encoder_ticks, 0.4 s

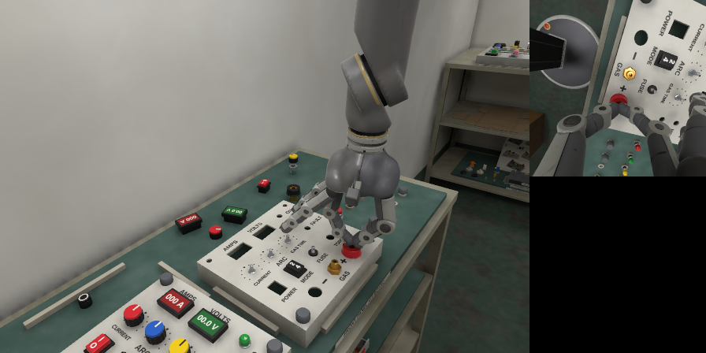R joints -20 38 -16 137 59 13 -73, 413 29 93, 3 1 -100, 96 27 3, 0, tips 0 -9 174, 30 118 163, 0 9 178, -30 120 161. Torso joints 940. Base. Camera 179 510 501, 60 -65 -48, -75 -66 -5
1825,2477,1871,3602,2719,2192,1214,0,0,-9,174,30,118,163,0,9,178,-30,120,161,940,0,0,2048

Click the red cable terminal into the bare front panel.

1862,2502,1912,3586,2755,2161,1188,0,0,-1,172,30,106,170,0,-9,171,-30,107,171,938,0,0,2048
